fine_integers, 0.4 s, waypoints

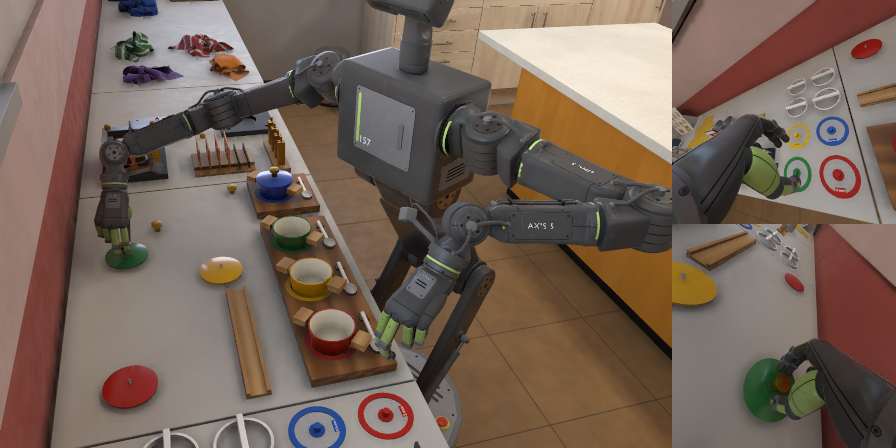R 512 -444 43, -1 0 -100, 59 81 -1, 34, tips 15 22 124, 24 71 126, 6 71 125, -10 40 66, -21 39 59. L 386 335 230, 0 1 -100, -100 0 0, 52, tips 15 -13 124, 24 -81 126, 6 -80 125, -10 -40 66, -22 -39 60. Base. Camera 969 759 936, -58 -59 -56, -73 68 4
51161,-44439,4305,-9748,-29802,84,3360,1476,2250,12397,2413,7093,12573,580,7126,12532,-993,4010,6586,-2124,3905,5943,38649,33491,23003,-22210,22192,115,5234,1482,-1328,12434,2392,-8080,12574,635,-8044,12532,-976,-3985,6583,-2151,-3868,6000,0,0,0

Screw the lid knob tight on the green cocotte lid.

51165,-44328,4421,-6743,-30642,15,3341,1496,2307,12469,2409,7089,12575,578,7121,12536,-1000,4006,6555,-2096,3902,5937,38630,33538,22993,-22211,22194,107,5231,1488,-1337,12435,2392,-8076,12577,631,-8050,12529,-980,-3978,6581,-2128,-3865,6000,-18,-10,0
